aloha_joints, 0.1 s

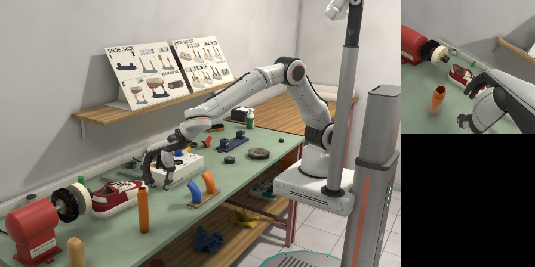R joints -68 32 82 -58 59 77, 419 635 154, 1 15 -99, 100 3 1, 56, tips 21 28 177, 34 105 178, 9 105 178, -14 57 93, -30 55 85. Torso joints 465. Base. Camera -458 1506 762, 58 -75 -32, -79 -62 0
[-1.195, 0.550, 1.432, -1.006, 1.025, 1.337, 0.41, 0.021, 0.028, 0.177, 0.034, 0.105, 0.178, 0.009, 0.105, 0.178, -0.014, 0.057, 0.093, -0.030, 0.055, 0.085, 0.465, 0.000, 0.000, 0.000]

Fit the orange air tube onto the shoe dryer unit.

[-1.198, 0.556, 1.422, -1.006, 1.030, 1.336, 0.41, 0.021, 0.028, 0.177, 0.034, 0.105, 0.178, 0.009, 0.105, 0.178, -0.014, 0.057, 0.093, -0.030, 0.055, 0.085, 0.465, 0.000, 0.000, 0.000]
